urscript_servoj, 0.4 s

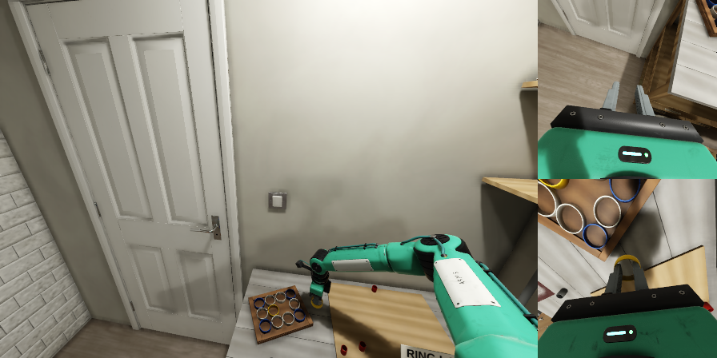R joints 74 57 -109 80 86 -56 -13, 577 -458 843, -1 -1 -100, 63 -78 0, 20. L joints 38 58 -92 125 -7 -52 76, 435 189 863, 63 -27 -73, -40 -91 -1, 30. Torso joints 775. Base. Camera 140 -39 1606, 85 -38 -35, -41 -91 0
servoj([1.2847, 0.9925, -1.9099, 1.4020, 1.4941, -0.9838, -0.2193]) # right
rq_move(208) # right
servoj([0.6610, 1.0086, -1.6110, 2.1776, -0.1149, -0.9012, 1.3201]) # left
rq_move(186) # left
set_torso([0.775])
set_base([0.000, 0.000, 0.0000])

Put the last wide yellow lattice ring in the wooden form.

servoj([1.3032, 0.8018, -1.9095, 1.3281, 1.5018, -1.0137, -0.2443]) # right
rq_move(198) # right
servoj([0.6632, 1.0107, -1.6109, 2.1824, -0.1115, -0.9035, 1.3183]) # left
set_torso([0.773])
set_base([0.000, 0.000, 0.0003])
